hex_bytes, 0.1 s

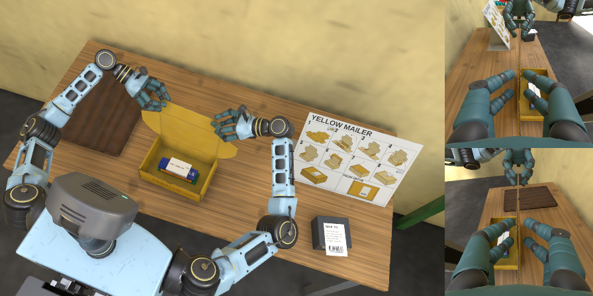R 90 990 622, -83 47 30, 37 5 93, 13, tips 19 -14 131, 19 16 131, -19 16 131, -19 -16 131. L -100 990 697, 81 47 -35, -37 -5 -93, 12, tips 18 14 131, 19 -14 131, -19 -16 131, -19 16 131. Base. Camera 2085, 9 88 47, 99 -10 0

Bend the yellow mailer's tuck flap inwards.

8027FF80B800800800F7A8008168008007EE8008007EE800800812800803804807800800800FCC8007EA8008008128008008118008007EE800800800800
